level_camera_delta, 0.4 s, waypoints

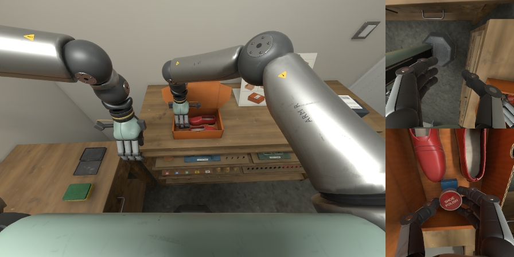R -55 538 459, 1 100 0, 2 0 -100, 40, tips 0 -28 145, 23 23 145, 0 30 147, -23 20 145. L -200 422 223, 0 98 -21, 0 21 98, 47, tips 0 33 145, 23 -32 147, 0 -32 147, -23 -32 147. Base. Head 0 53. Camera 594, 0 80 60, 100 0 0

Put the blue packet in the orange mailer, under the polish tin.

R498515499501500500485t500511497i500497499m500486496r500501500 L498500499500500499501t500500500i500500500m500500500r500500500 B500500500
